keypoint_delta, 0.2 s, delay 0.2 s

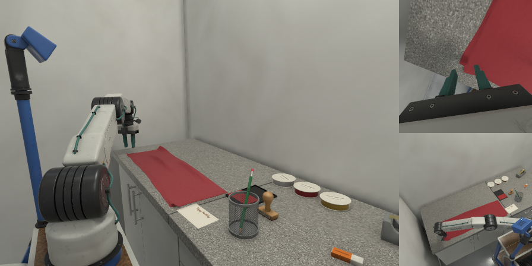R -419 345 1373, 0 100 0, 94 0 -34, 40. Camera 402, -1 20 98, 100 3 0

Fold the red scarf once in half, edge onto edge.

R494524486506502497508499502
